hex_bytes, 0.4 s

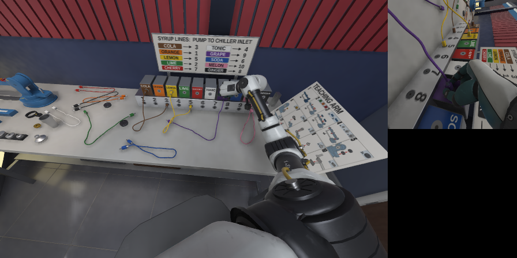R 185 464 658, 4 73 68, -100 0 6, 6, tips 22 34 123, 15 66 126, 7 45 63, -10 43 56, -22 42 51. Base. Head -25 48. Camera 600, 1 76 64, 100 -1 0

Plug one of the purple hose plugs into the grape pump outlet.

7D582163C800800800EF38047FE7F3800800800800800800800800800800800800800800800800800
